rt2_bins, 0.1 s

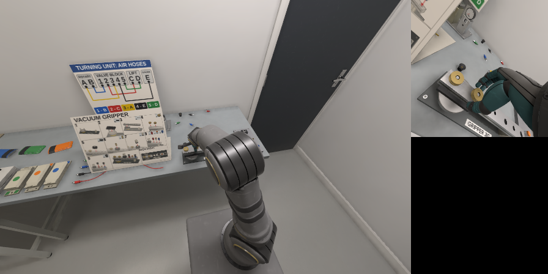R 502 94 931, -2 0 -100, 99 -11 -2, 36, tips 13 15 104, 18 63 105, 3 64 105. Base. Camera 18 142 1518, 68 -15 -72, -21 -98 0

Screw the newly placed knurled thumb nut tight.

0 128 128 128 127 129 148 139 128 128 128 128 128 128 128 128 128 128 128 128
